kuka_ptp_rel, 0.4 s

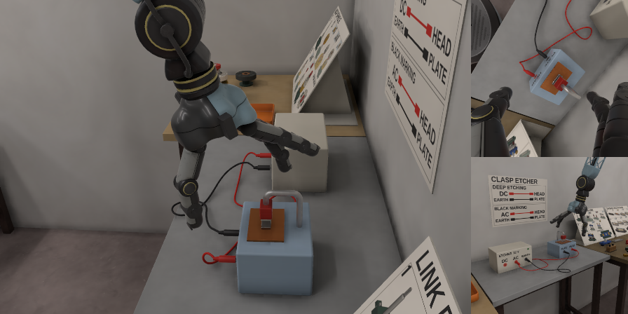R joints 19 26 12 133 2 6 -29, 591 -48 175, 27 5 -96, 91 31 28, 146, tips 0 -85 176, 30 123 158, 0 84 178, -30 125 157. Torso joints 580. Camera 502 -650 547, 13 88 -46, 99 -17 -5

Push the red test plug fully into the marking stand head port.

PTP_REL {A1 4.39, A2 1.02, A3 2.02, A4 -1.04, A5 6.87, A6 -0.55, A7 5.85}
GRIP(152.3)
SET_thumb({thumb_x 0.0, thumb_y -2.4, thumb_z -0.2})
SET_middle({middle_x 0.0, middle_y 2.4, middle_z 0.0})
